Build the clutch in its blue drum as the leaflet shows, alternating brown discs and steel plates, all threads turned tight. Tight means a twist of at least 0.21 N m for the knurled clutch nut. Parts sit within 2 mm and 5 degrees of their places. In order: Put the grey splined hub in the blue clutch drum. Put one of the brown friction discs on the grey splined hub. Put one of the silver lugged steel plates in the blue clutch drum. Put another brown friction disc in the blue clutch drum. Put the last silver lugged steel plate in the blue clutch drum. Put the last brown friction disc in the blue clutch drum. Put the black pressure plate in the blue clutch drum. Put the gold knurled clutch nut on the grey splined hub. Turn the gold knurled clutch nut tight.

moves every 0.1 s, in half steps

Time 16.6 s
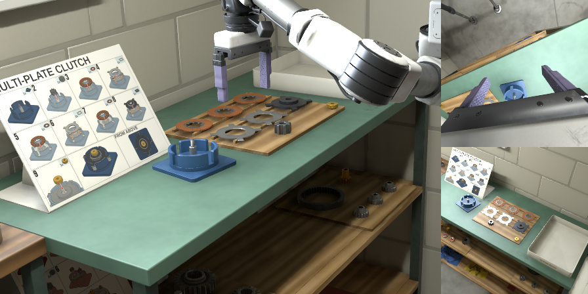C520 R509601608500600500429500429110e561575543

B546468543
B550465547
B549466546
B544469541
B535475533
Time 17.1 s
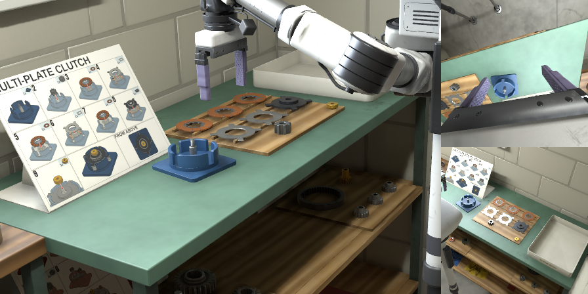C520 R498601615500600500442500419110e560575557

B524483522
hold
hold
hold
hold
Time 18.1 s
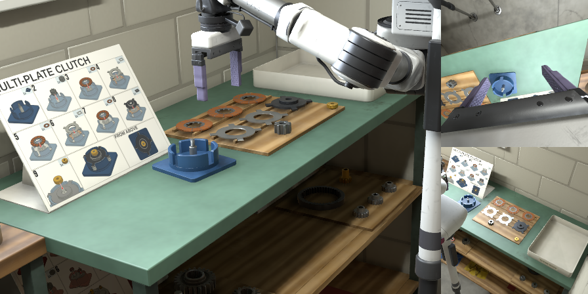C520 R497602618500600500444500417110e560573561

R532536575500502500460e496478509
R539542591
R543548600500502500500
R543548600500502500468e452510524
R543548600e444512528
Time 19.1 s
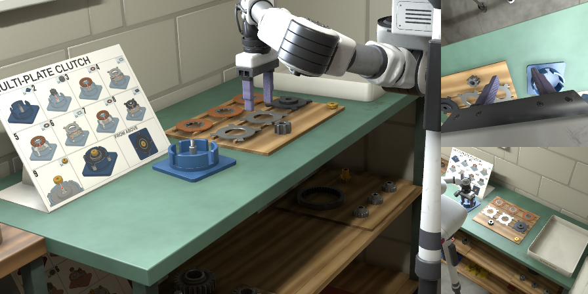C520 R518626667500600499442499419068e538571577

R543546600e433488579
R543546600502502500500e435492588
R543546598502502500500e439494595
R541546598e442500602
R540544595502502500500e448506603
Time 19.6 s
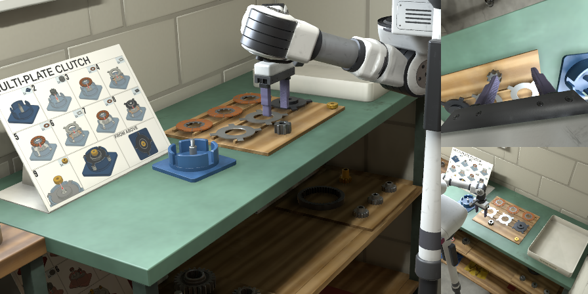C520 R529638692500600499441499419068e522568601

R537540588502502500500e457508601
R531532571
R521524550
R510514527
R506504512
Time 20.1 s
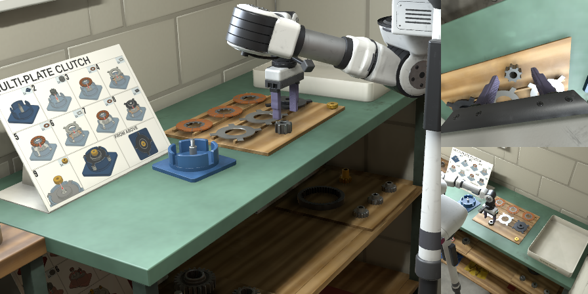C520 R535644706500600500440500420068e514570620

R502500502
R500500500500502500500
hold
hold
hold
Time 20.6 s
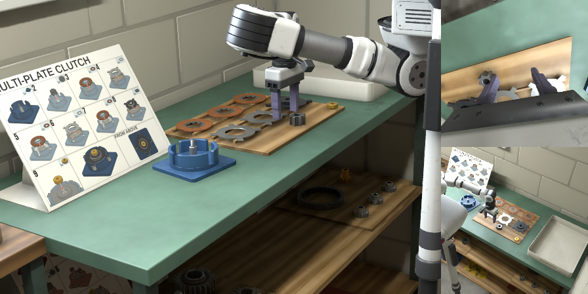C520 R535644706500600500439500420068e514570620

hold
R509500516500496500500
R516502537500490500500
R523504552500488500500e486508560
R524504557500486500500e482532563
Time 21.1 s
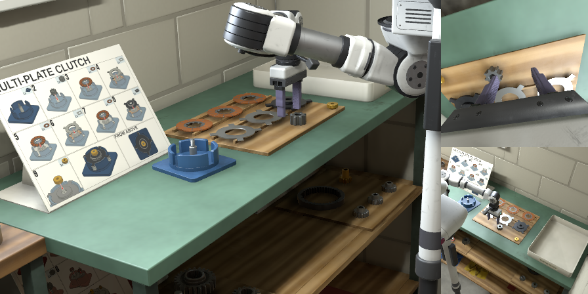C520 R538645713500600500444500417068e513570627

R521504550500488498500e485532556
R516504538500490500500e492516543
R509500523
R504500509
hold
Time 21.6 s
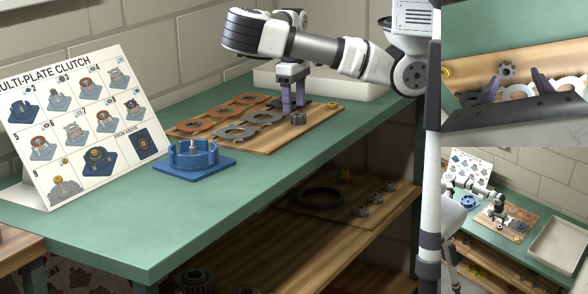C520 R542645721500600499450499414068e511574637

hold
hold
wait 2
R511514515500496498500
R520530527500494498500
R519542525500496500500
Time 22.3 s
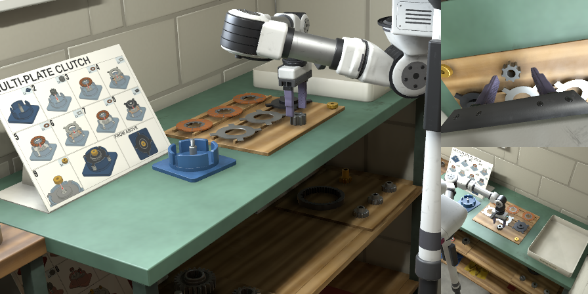C520 R543648723501600500451500413068e511576641

R508542512
R502530502
R500514500
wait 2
R500500500500500500460
R500500500500500500460
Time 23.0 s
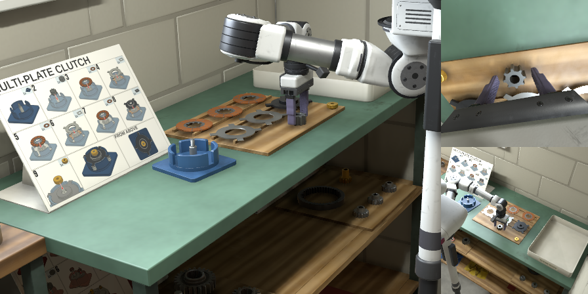C520 R545654725500600500452500412068e510578644

R500500500500500500460
hold
R500500500500500500460
R500500500500500500460
R500500500500500500490
R500500500500500500490
R500500500500500500490
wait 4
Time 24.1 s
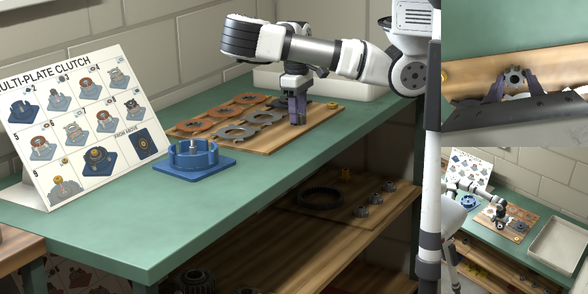C520 R545654725500600500452500412044e510578644

R500478500
R498456498
R488440489500496500500
R473436475500494500500
R447450453500490500500
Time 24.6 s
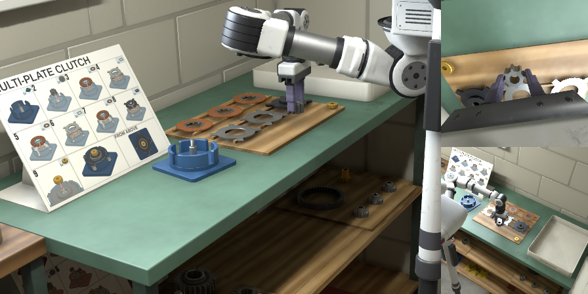C520 R543646724500600500453500412044e511574639

R427466432500484500500
R417478422500482500500
R413480421500482500500
R413482421500480500500
R413484421500480500500
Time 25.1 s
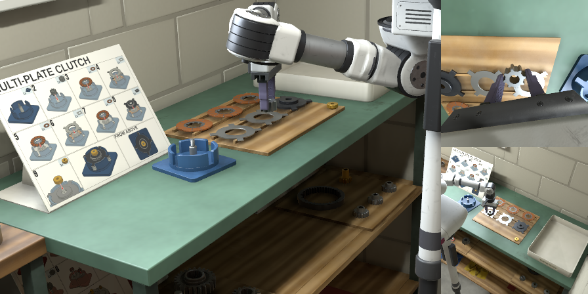C520 R522637704500600501468501405044e515573614

R414486419498482502500
R414490419498482502500
R413492421500480500500
R413494421500480500500e529502443
R413498421500482500500e527500453
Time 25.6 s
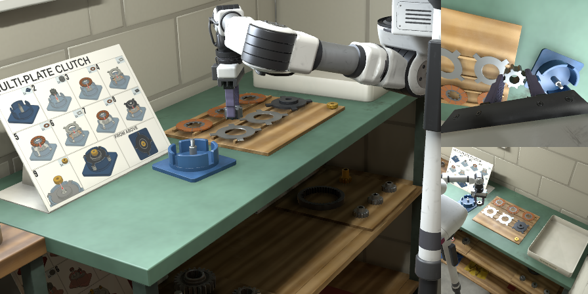C520 R500635683501600500484501401044e522574596

R413500421500482502500e523504460
R417500424500482502500
R424500429500484502500
R439500443500486500500
R456500459500490500500
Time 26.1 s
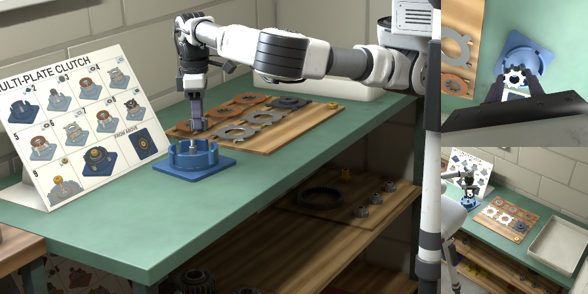C520 R480635665500600501499501400044e527576588

R476498478
R490498491
hold
hold
hold
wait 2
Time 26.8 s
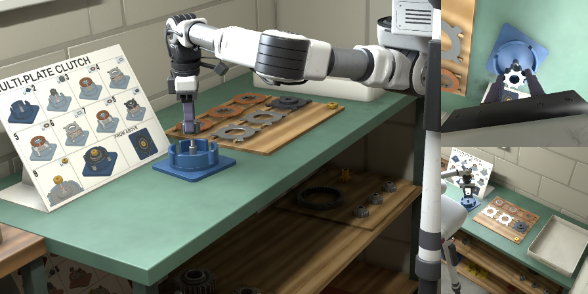C520 R476635662500600500501500400044e527577587

R503516497500496500500
R506534493500494500500
R504546493
R502544498
R500540500
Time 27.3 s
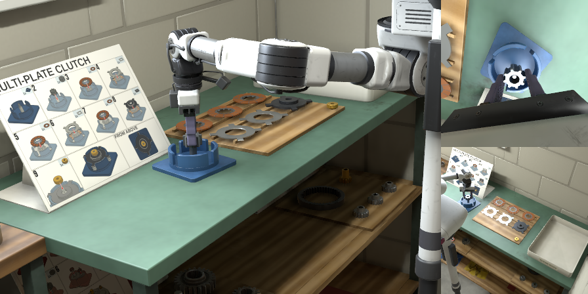C520 R477644661500600500503500400044e527580586

R500538500
R500538500
R500532500
R500520500
R500508500
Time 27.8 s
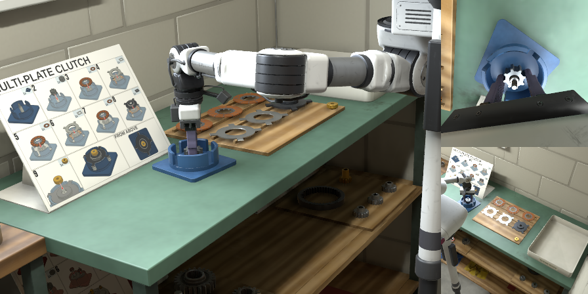C520 R477652661500600500503500400044e526584586

hold
hold
hold
R500502500500500500514
hold
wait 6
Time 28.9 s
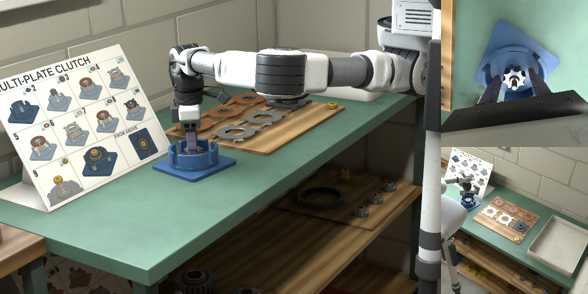C520 R477652661500600500503500400058e526584586

R500474500
R502446502500500500540
R503432513500500500540
R506440530500500500540
R512466564500500500540
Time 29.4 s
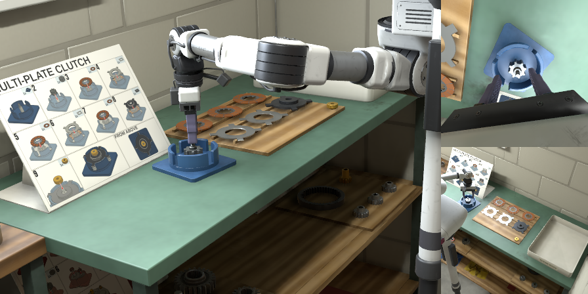C520 R478642663500600500503500400058e526579587

R518494594498500500540
R518514611500500500531
R514518612
R506518610
R499518613500500500500
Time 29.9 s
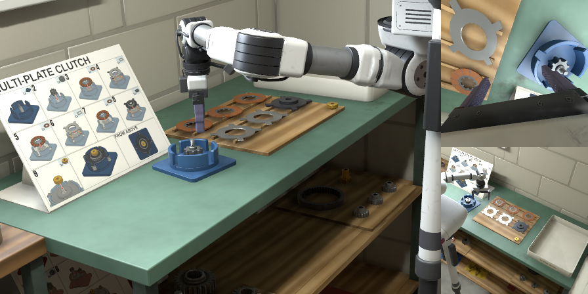C520 R481642690500600500503500400110e516579607

R487520612
R479520610
R475518603
R474514595
R479512575
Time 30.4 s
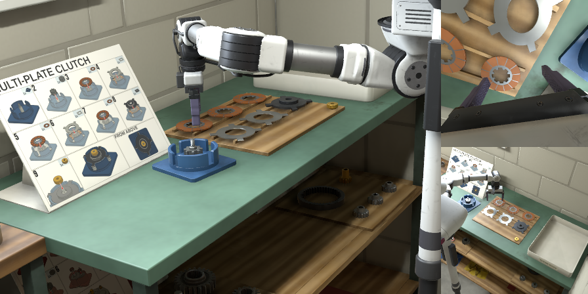C520 R476647717500600500504500400110e509583633

R484508554
R491504529
R495502511
hold
hold
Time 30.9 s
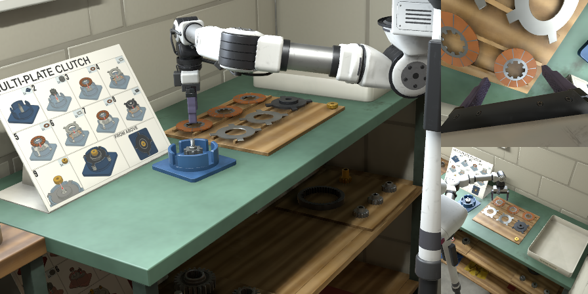C520 R474648725500600500503500400110e509585641

hold
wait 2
R500514500
R500526498
R500534498
R500528498
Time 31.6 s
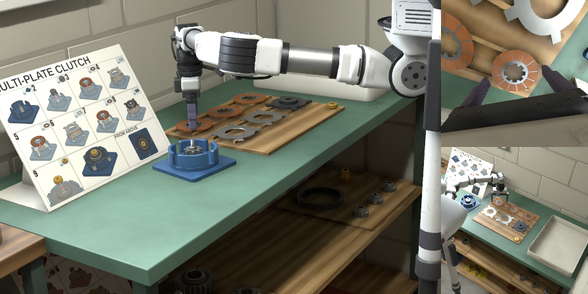C520 R474653724500600500503500400110e508587641

R500520498
hold
R500502500
R500500500500500500460
R500500500500500500460
R500500500500500500460
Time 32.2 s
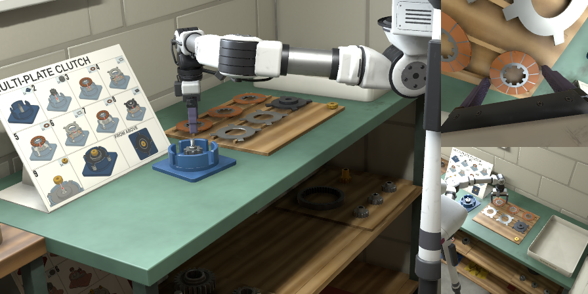C520 R474655724500600500503500400109e508588641

hold
R500500500500500500460
R500500500500500500490
R500500500500500500490
R500500500500500500490
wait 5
R500480500
R500458498
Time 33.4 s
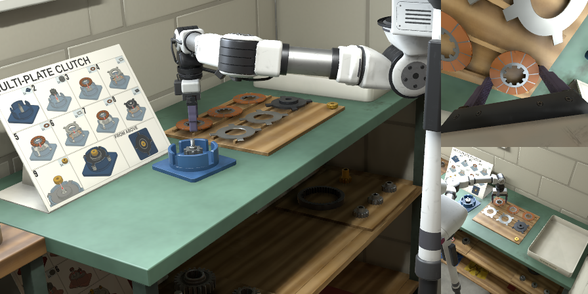C520 R474653724500600500503500400098e508588641

R503440486500498500500
R508440467500496500500
R513456435500492500500
R521474408500490498500
R524486393500488498500
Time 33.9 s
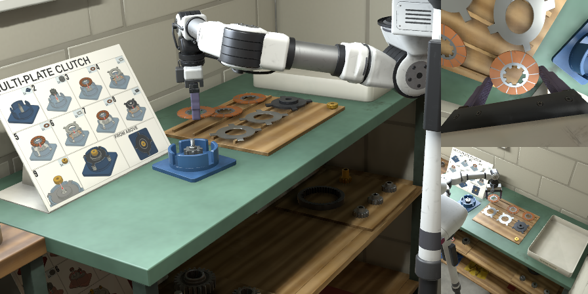C520 R477642709500600500509500400098e510581628

R523488390500488500500
R519490389498488500500
R515492389498488500500
R507494389500488498500
R499494389500488498500
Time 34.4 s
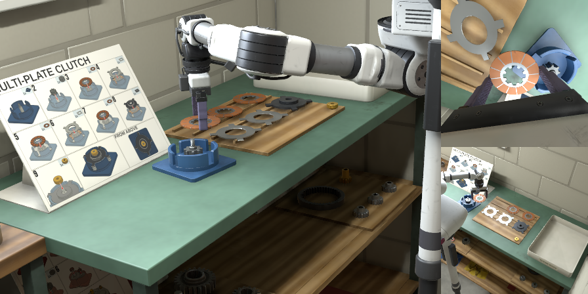C520 R481640684499600500519500402098e518577602

R489498395498488498500
R484498406498490500500
R484500427500492500500
R485500447500494500500
R490500471
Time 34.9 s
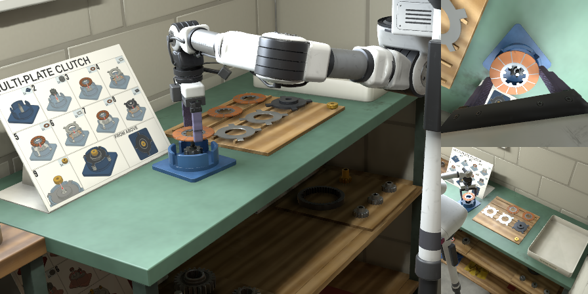C520 R477640662500600500527500404098e527578587

R494500488
R498500498
hold
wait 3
R500512500
R500526500
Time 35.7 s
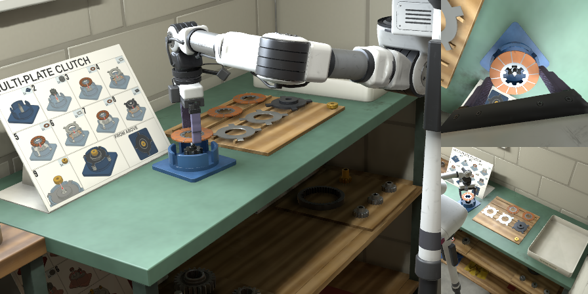C520 R477640661500600500527500404098e527578586

R500534500
R500532500
R500522500
hold
hold
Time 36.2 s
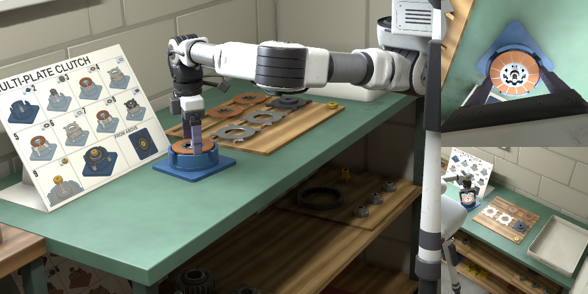C520 R477647661500600500527500404098e526581586

hold
hold
R500502500500500500512
hold
hold
hold
R500502498
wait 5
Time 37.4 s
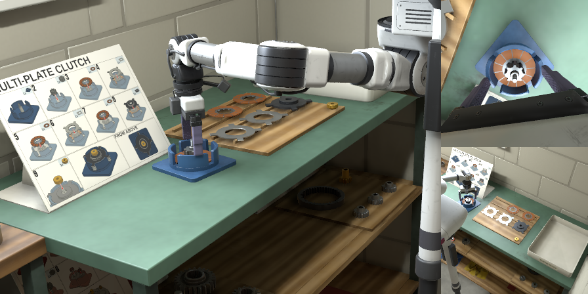C520 R477647661500600500527500404110e526581586

R500484500
R502466502
R510456519500494500500
R520462537500488500500
R535484563500480500500e484474533
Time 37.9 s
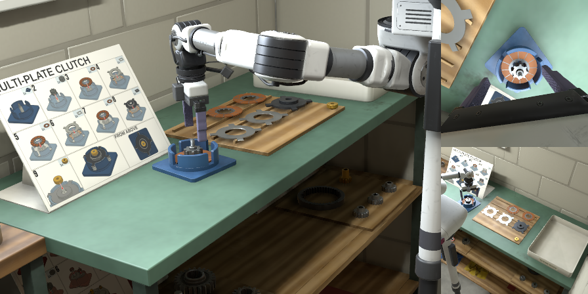C520 R479640665500600500531500405110e526577588

R545508582500476500500
R553520594500472500500
R553524594500472500500
R553522594502472500500
R551520592502472500500
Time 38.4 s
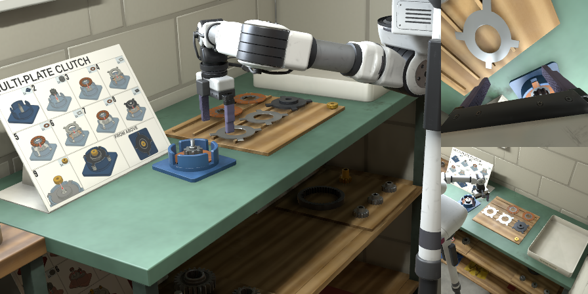C520 R493644690500600500554500416110e519574602

R548520587500472500500
R542518579500476500500
R533514563500480500500
R525510545502486500500
R515504526502492500500
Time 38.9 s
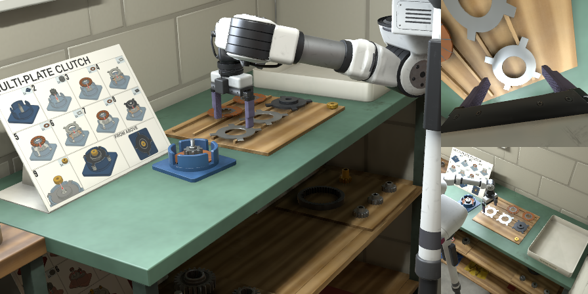C520 R502648706499600500569500427110e514574617

R506502512
hold
hold
R500500498
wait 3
R500514498500498500500
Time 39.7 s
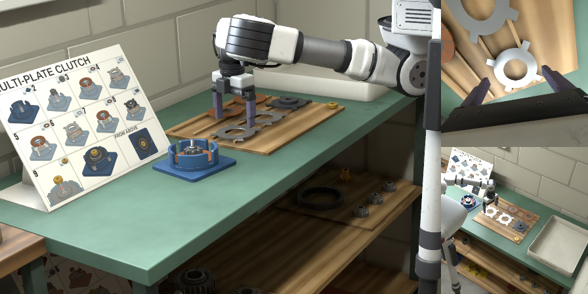C520 R502648707500600500569500428110e513574618

R501528496500496500500
R503534497
R500530498
R500520498
hold
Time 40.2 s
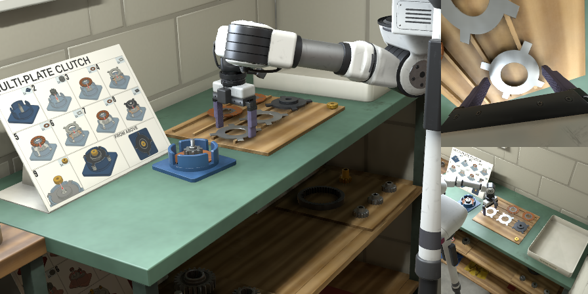C520 R502655706500600500570500429110e513577618

R500502500
hold
R500500500500500500460
R500500500500500500460
R500500500500500500460
hold
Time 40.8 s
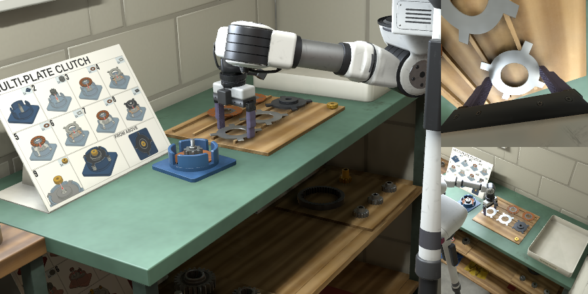C520 R502655706499600500570500429100e512577618

R500500500500500500490
R500500500500500500490
R500500500500500500490
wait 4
R500478500
R498456498500498500500
R492440488500494500500
R485440474500488500500
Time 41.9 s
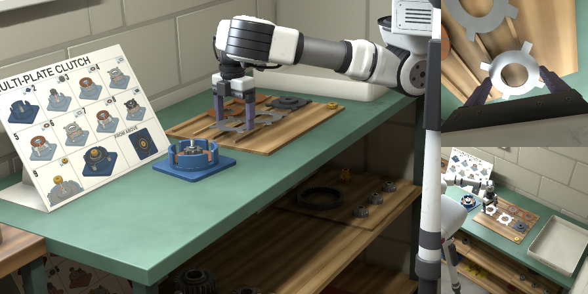C520 R502648705499600500571501430100e514574617

R469452446500478498500
R455468420500468498500
R447482406500464500500
R447486406498462500500e530504429
R447492406498462500500e526524432
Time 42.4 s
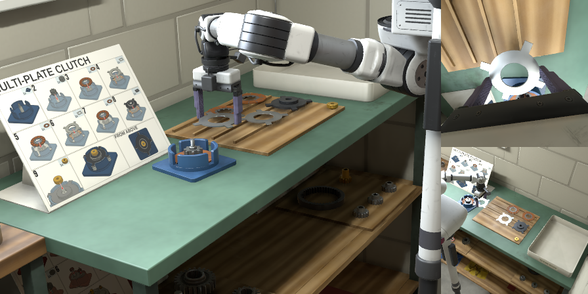C520 R491640686500600500587500451100e521571601

R446496406500462500500e526522438
R449500410500464500500e528510447
R453500418500466502500
R463500436498474502500
R472500453500482500500
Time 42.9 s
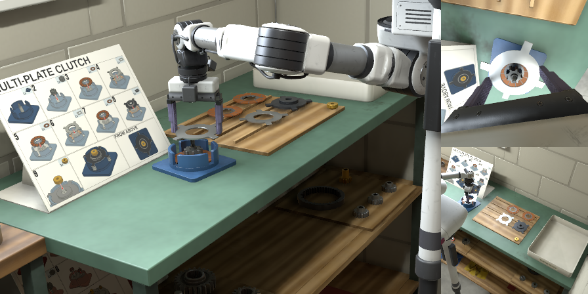C520 R479640664500600500598500479100e527574588

R485500474500490500500
R494500488
hold
hold
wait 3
R500512500
